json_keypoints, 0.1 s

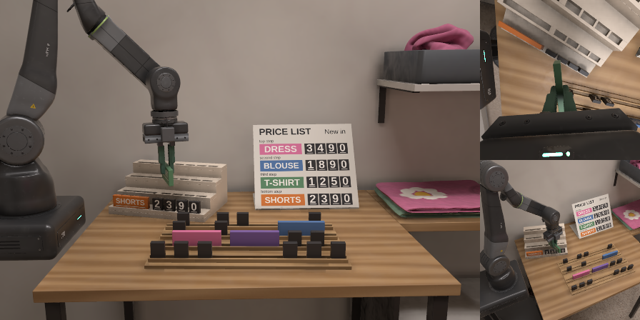R 410 53 949, 0 -1 -100, 96 29 0, 11. Base. Camera 572 -1167 1225, 2 98 -20, 100 -3 -1
{"arm": {"points": [409.9, 53.4, 1069.5, 395.7, 48.1, 949.5, 425.3, 56.9, 949.5]}, "base": [0.0, 0.0, 0.000]}

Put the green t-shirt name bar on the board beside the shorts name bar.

{"arm": {"points": [383.7, 88.3, 1066.2, 376.0, 83.1, 946.1, 392.8, 94.1, 946.2]}, "base": [-0.1, 0.1, 0.000]}
